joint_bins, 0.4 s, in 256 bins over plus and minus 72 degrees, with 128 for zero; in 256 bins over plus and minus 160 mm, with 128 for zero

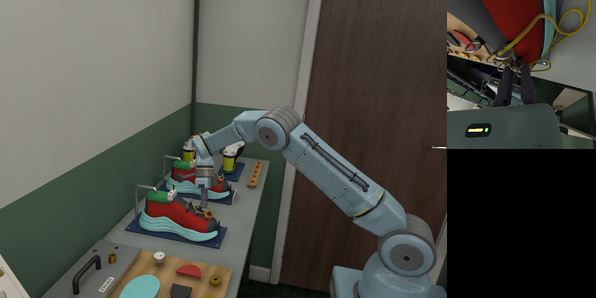R joints 13 52 -23 73 5 95 101, 604 -190 101, -13 39 -91, 9 -91 -40, 14. Torso joints 506. Camera 367 722 630, 19 -92 -33, -97 -22 7

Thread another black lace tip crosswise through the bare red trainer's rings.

127 124 126 131 130 121 129 50 128
